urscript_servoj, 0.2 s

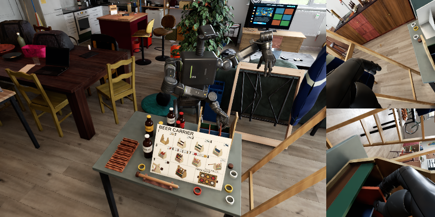R joints 91 11 -106 98 40 -51 26, 499 90 111, 51 -18 -84, 31 95 -2, 2, tips 14 38 124, 23 55 126, 6 55 125, -10 43 56, -22 42 51. L joints 17 119 22 113 114 -79 31, 338 357 459, 0 0 -100, -100 0 0, 96, tips 15 12 123, 24 -105 124, 6 -106 125, -10 -40 66, -21 -39 60. Torso joints 314. Base. Camera 1476 -379 993, -81 5 -59, 6 100 1
servoj([1.5919, 0.2000, -1.8446, 1.7085, 0.7064, -0.8931, 0.4526]) # right
rq_move(251) # right
set_thumb([0.014, 0.038, 0.124]) # right
set_index([0.023, 0.055, 0.126]) # right
set_middle([0.006, 0.055, 0.125]) # right
set_ring([-0.010, 0.043, 0.056]) # right
set_little([-0.022, 0.042, 0.051]) # right
servoj([0.3049, 2.0727, 0.3859, 1.9664, 1.9940, -1.3744, 0.5412]) # left
rq_move(0) # left
set_thumb([0.015, 0.012, 0.123]) # left
set_index([0.024, -0.105, 0.124]) # left
set_middle([0.006, -0.106, 0.125]) # left
set_ring([-0.010, -0.040, 0.066]) # left
set_little([-0.021, -0.039, 0.060]) # left
set_torso([0.314])
set_base([0.000, 0.000, 0.0000])

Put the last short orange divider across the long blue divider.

servoj([1.5924, 0.1994, -1.8439, 1.7097, 0.7060, -0.8949, 0.4536]) # right
rq_move(255) # right
set_thumb([0.015, 0.049, 0.121]) # right
set_index([0.023, 0.049, 0.124]) # right
set_middle([0.006, 0.049, 0.122]) # right
set_ring([-0.011, 0.043, 0.056]) # right
set_little([-0.021, 0.041, 0.051]) # right
set_index([0.023, -0.106, 0.124]) # left
set_ring([-0.010, -0.041, 0.066]) # left
set_little([-0.021, -0.039, 0.059]) # left
set_base([0.000, 0.000, 0.0001])
